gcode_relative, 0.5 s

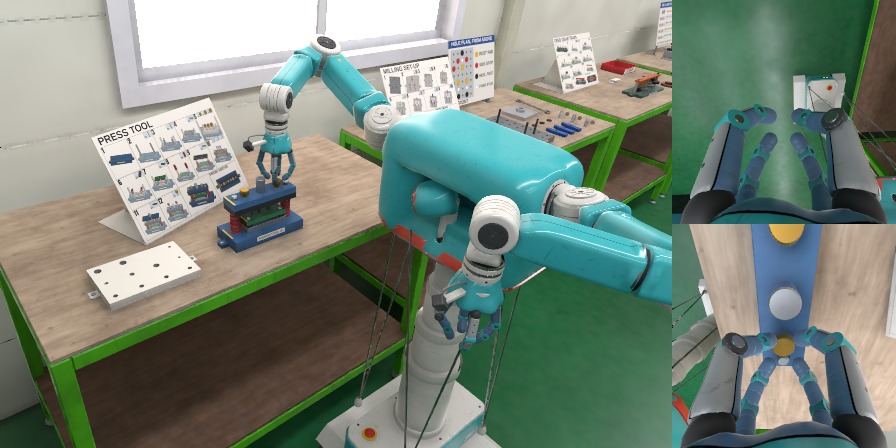R 278 -432 165, -1 1 -100, -68 -73 0, 27, tips 0 -19 123, 22 0 124, 0 22 124, -22 0 124. L 401 289 213, 2 0 -100, 67 -74 1, 26, tips 0 20 123, 19 0 123, 0 -19 123, -19 0 123. Base. Camera 997 606 801, -57 -63 -53, -76 64 7

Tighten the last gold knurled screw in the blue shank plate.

T1 G91 G1 X0.1 Y-0.8 Z1.2 A0.3 B-0.5 C53.8 S33.5
T1 M100 (index) -8.9 0.0 0.4
T1 M100 (middle) 0.0 -6.9 0.3
T1 M100 (ring) 8.4 0.0 0.4
